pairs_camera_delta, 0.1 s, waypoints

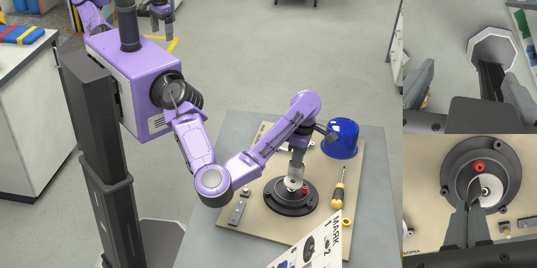R 286 85 1311, 2 79 61, -39 56 -73, 5. L -155 -403 1750, 3 79 61, 59 48 -65, 94. Base. Camera 1864, -3 -79 -61

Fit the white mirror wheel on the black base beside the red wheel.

R: position x=+0 y=+7 z=+6 rotation rx=-0.1 ry=+0.0 rz=+0.0 grip=-5 | L: position x=+0 y=+0 z=+1 | base forward=+0 left=+0 turn_left=+0.0
